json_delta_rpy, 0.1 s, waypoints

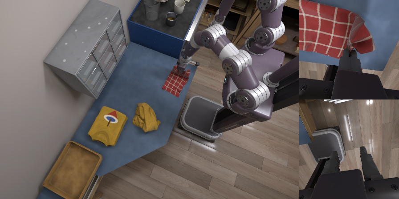R 314 -336 923, 1 0 -100, 0 -100 0, 44. L 408 -36 856, 0 0 -100, -2 -100 0, 3. Base. Camera 369 620 1957, 14 -30 -94, -91 -42 0

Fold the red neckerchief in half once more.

{"right": {"position": {"x": 0.5, "y": 0.3, "z": -0.4}, "rotation": {"roll": -0.1, "pitch": -0.5, "yaw": 0.0}}, "left": {"position": {"x": 2.5, "y": 28.4, "z": -5.9}, "rotation": {"roll": 0.6, "pitch": 0.0, "yaw": 1.5}, "grip": 0.05}, "base": {"forward": 0.4, "left": 0.0, "turn_left": 0.0}}
